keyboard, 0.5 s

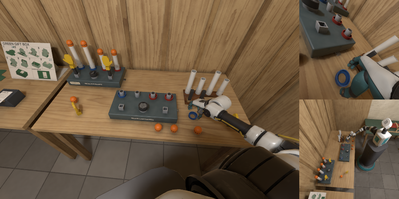R 292 678 486, 0 100 0, -43 0 91, 71, tips 15 4 124, 24 89 125, 7 89 126, -10 40 66, -22 39 60. Base. Head -25 48. Camera 721, 0 75 66, 100 0 0

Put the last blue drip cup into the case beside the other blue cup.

> a3 f26 s1 x1
